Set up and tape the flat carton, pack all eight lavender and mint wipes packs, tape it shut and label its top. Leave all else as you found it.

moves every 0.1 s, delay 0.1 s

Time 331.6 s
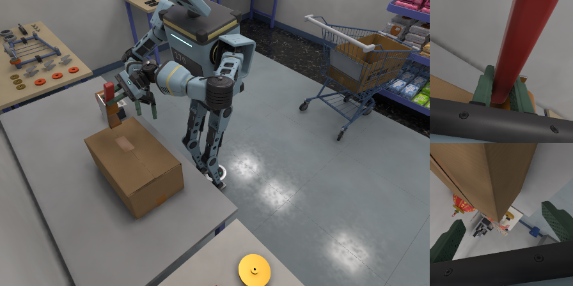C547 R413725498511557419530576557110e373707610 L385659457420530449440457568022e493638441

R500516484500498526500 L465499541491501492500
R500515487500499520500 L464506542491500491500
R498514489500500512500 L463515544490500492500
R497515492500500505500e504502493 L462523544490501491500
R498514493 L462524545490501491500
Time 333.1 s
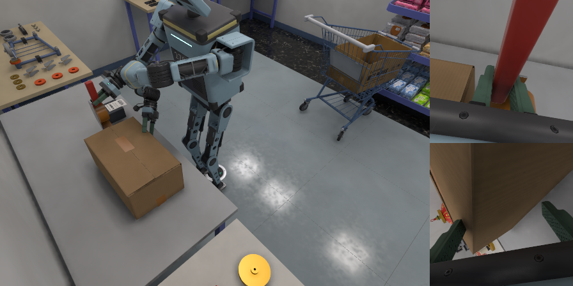C547 R412740487494556417504583556110e380713601 L351699497430534438434503575022e443651483

L501500500
hold
hold
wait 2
L500497499
hold
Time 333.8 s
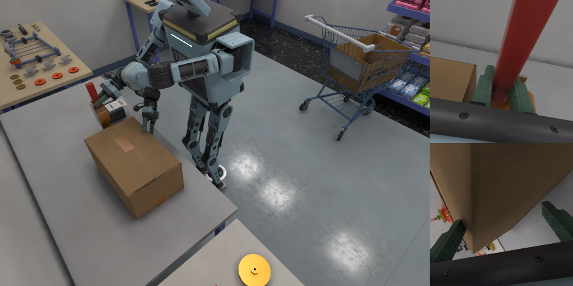C547 R412740487494556417504583555110e380713601 L351699497430534438434503575022e443651483

hold
hold
hold
L509499491500500500500
L517499482
L513499485
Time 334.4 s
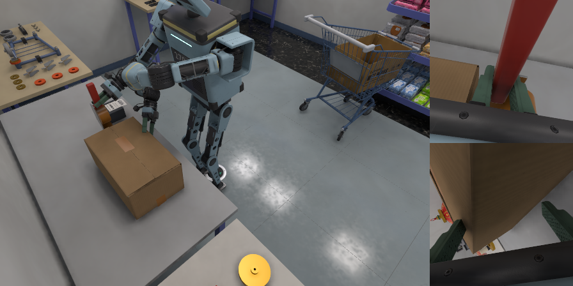C547 R412740487495556417504583555110e380713601 L355699494429534439435500576022e445650478

R500506502
hold
hold
L502500496497499497500
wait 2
L502499496
hold
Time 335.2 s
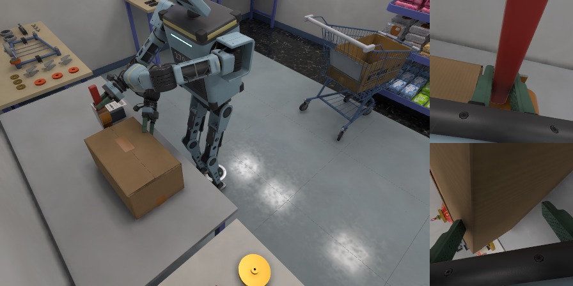C547 R412740487495555417504583555110e380713601 L356699493428534439435500576023e446650477

L503494495
L504485494
L504478493
L503475495
L503476495497499499500
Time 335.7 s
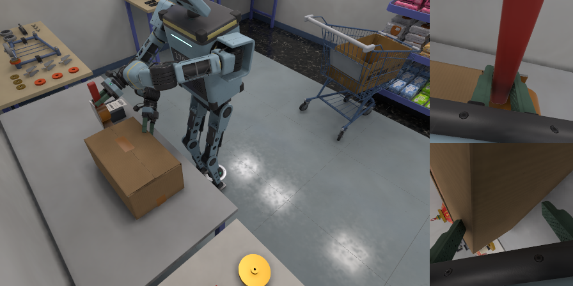C547 R412740487495555417504583555110e380713601 L356691492429535439435500576024e448646475

L505476494499499500500
L507479490501499502500
L510482487503499503500
L514489483505499504500
L517495480505499505500
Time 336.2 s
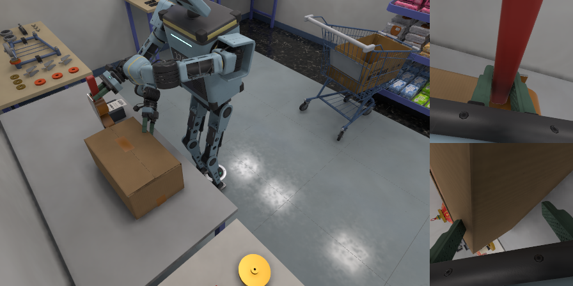C547 R412740487495555417504583555110e380713601 L360681487426534442435488575024e454641467

L519501476506499506500e522500476
L522505472507499506500
L526508468508499506500
L530512464509499507500
R501506502503500500500 L533513462510499507500
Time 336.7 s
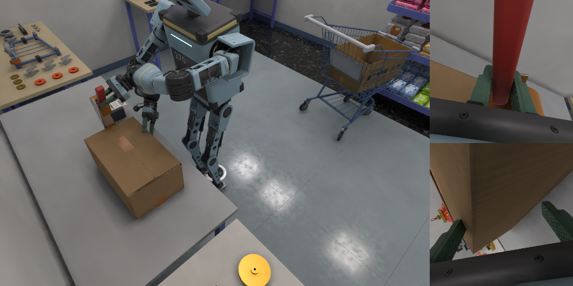C547 R412740487495555417504583555110e380713601 L372683474420531449440462570026e470646451

L534511461510499508500
L534510461509499508500e550512476
L533512460509499508500e551512480
L531513462510499509500e552515485
L531512464511499509500e552515490
